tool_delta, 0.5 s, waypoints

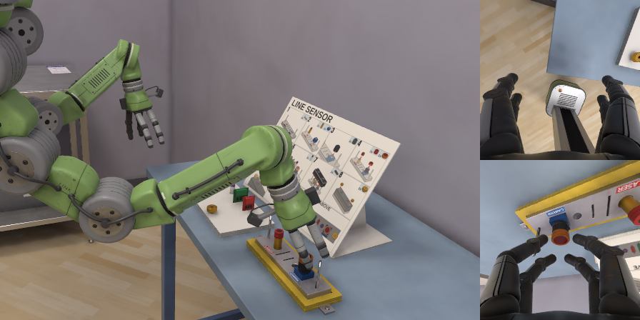R 180 515 800, 46 89 5, -11 0 99, 37, tips 19 -26 147, 18 28 146, -18 15 146, -18 -14 146. L -261 491 1345, 21 98 -3, 57 -15 -81, 126, tips 18 74 147, 18 -74 147, -18 -74 147, -18 74 147. Base. Camera 598, 2 38 93, 100 -6 0

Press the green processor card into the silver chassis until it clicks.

R494500489500500500501t500498500i500499500m500511500r500488501 L500500500500500500500 B500500500
